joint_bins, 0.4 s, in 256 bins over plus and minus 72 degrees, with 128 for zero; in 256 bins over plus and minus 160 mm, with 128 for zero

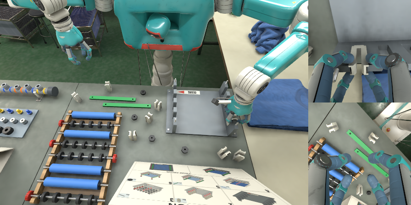R joints 79 84 -52 125 109 -99 -28, 359 -309 1016, 0 0 -100, 0 100 0, 41, tips 0 -27 123, 27 0 123, 0 27 123, -27 0 123. L joints 84 65 -88 99 -91 79 -85, 486 325 851, 1 14 -99, -72 -69 -10, 31, tips 0 22 123, 21 0 123, 0 -23 123, -21 0 123. Torso joints 382. Base. Camera 823 50 1417, -56 -8 -83, -11 99 -3

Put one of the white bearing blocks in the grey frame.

128 128 128 128 128 128 128 83 128 128 128 128 128 128 128 128 128 128 128 128 128 128 128 128 128 128 128 60 128 132 129 131 128 130 128 125 129 126 128 129 128 128 128 128
